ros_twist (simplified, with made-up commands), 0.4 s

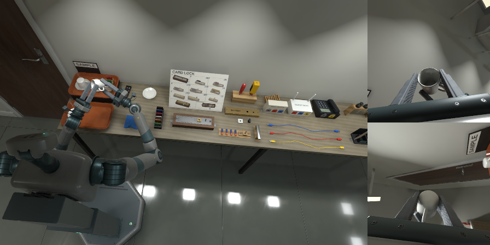R 637 -16 344, 37 84 39, -15 47 -87, 57. L 607 17 367, 83 -37 41, -54 -71 45, 64. Base. Camera -195 -528 1427, 49 -2 -87, 7 -100 6

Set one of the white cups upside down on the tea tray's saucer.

right_twist: {linear: {x: 0.005, y: -0.009, z: -0.004}, angular: {x: -0.02, y: -0.02, z: 0.00}}
right_gripper: {position: 0.047}
left_twist: {linear: {x: -0.006, y: 0.010, z: 0.005}, angular: {x: 0.00, y: 0.01, z: 0.00}}
left_gripper: {position: 0.094}
cmd_vel: {linear: {x: 0.000, y: 0.000}, angular: {z: 0.000}}
